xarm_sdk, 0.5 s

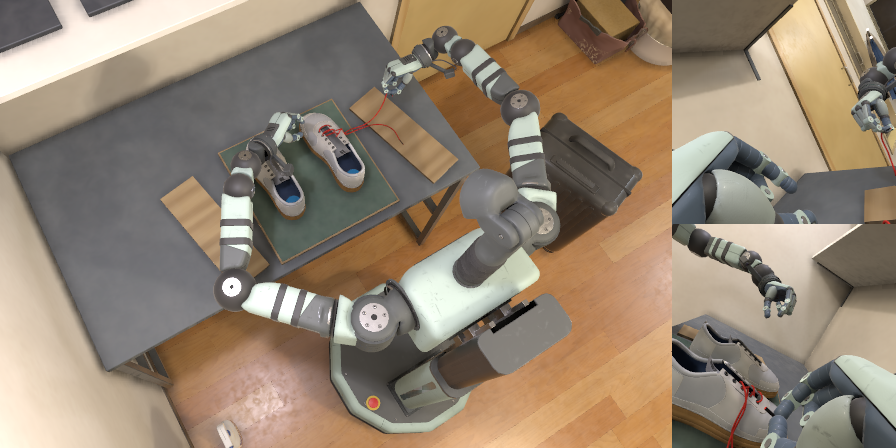R 590 -196 925, -24 53 -82, 32 84 44, 0, tips 15 35 91, 16 45 92, 6 38 53, -8 36 47. L 588 85 987, 2 -69 -73, -67 53 -52, 9, tips 12 -24 105, 13 -55 106, 5 -36 62, -8 -34 55. Base. Camera -35 455 2260, 26 -23 -94, -52 -85 6
right.set_servo_cartesian([589.6, -195.7, 924.9, 151.4, -21.7, 170.3])
right.set_gripper_position(0)
right.move_thumb(14.5, 34.8, 91.1)
right.move_index(15.6, 44.8, 92.1)
right.move_middle(5.5, 37.6, 53.0)
right.move_ring(-8.4, 36.2, 46.8)
left.set_servo_cartesian([587.9, 85.5, 987.2, -144.7, -26.9, -145.8])
left.set_gripper_position(99)
left.move_thumb(12.3, -23.6, 104.6)
left.move_index(12.8, -54.8, 105.7)
left.move_middle(5.1, -36.4, 62.3)
left.move_ring(-8.4, -33.5, 55.3)
base.move(0.0, 0.0, 0.0)

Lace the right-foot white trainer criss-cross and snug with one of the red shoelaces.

right.set_servo_cartesian([605.1, -174.2, 978.9, 141.4, -34.6, 160.3])
right.set_gripper_position(5)
right.move_thumb(15.5, 42.1, 87.0)
right.move_index(16.7, 37.7, 88.2)
right.move_middle(5.5, 36.9, 53.5)
right.move_ring(-8.3, 36.0, 46.9)
left.set_servo_cartesian([581.2, 87.5, 1015.6, -137.4, -38.3, -141.7])
left.set_gripper_position(97)
left.move_thumb(12.1, -24.0, 103.9)
left.move_index(12.7, -54.6, 105.7)
left.move_ring(-8.5, -33.8, 54.7)
base.move(-0.1, 0.0, 0.0)
